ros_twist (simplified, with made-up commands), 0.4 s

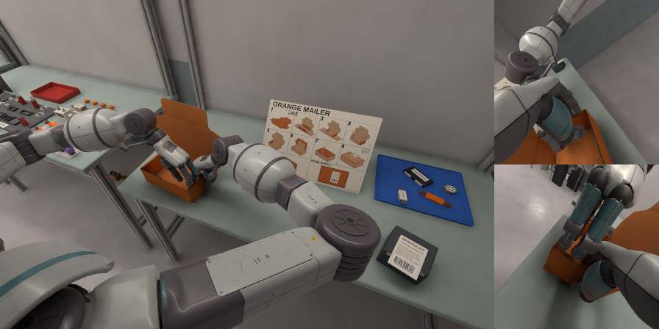R 644 -54 36, 0 0 -100, 14 99 0, 4, tips 22 54 150, 30 77 152, 6 78 153. L 583 -9 111, -1 -13 -99, 9 99 -13, 28, tips 21 -33 153, 30 -82 154, 5 -83 155. Base. Camera 133 -469 772, 65 29 -71, 38 -92 -3

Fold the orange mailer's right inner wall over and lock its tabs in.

right_twist: {linear: {x: 0.000, y: 0.000, z: -0.010}, angular: {x: 0.00, y: 0.00, z: 0.00}}
right_gripper: {position: 0.000}
right_thumb: {thumb_x: -0.001, thumb_y: 0.004, thumb_z: 0.001}
right_index: {index_x: 0.000, index_y: -0.003, index_z: 0.000}
right_middle: {middle_x: 0.000, middle_y: -0.008, middle_z: -0.002}
left_twist: {linear: {x: 0.005, y: -0.007, z: -0.045}, angular: {x: 0.00, y: 0.00, z: -0.02}}
left_gripper: {position: 0.028}
left_thumb: {thumb_x: 0.000, thumb_y: 0.000, thumb_z: 0.000}
left_index: {index_x: 0.000, index_y: 0.000, index_z: 0.000}
left_middle: {middle_x: 0.000, middle_y: 0.000, middle_z: 0.000}
cmd_vel: {linear: {x: 0.000, y: 0.000}, angular: {z: 0.000}}
